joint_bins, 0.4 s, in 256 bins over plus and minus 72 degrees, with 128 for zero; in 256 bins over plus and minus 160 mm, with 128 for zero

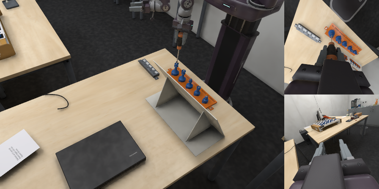R joints 36 56 60 79 1 -100 0, 417 -456 254, 79 -60 -9, -61 -80 0, 50. L joints -28 33 34 94 0 19 -124, 385 15 252, 0 0 -100, -47 88 1, 31. Torso joints 875. Base. Camera 1100 761 942, -36 -56 -75, -85 53 0

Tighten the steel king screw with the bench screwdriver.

128 128 128 128 128 128 128 135 128 125 127 129 128 131 136 78 128 128 128 128
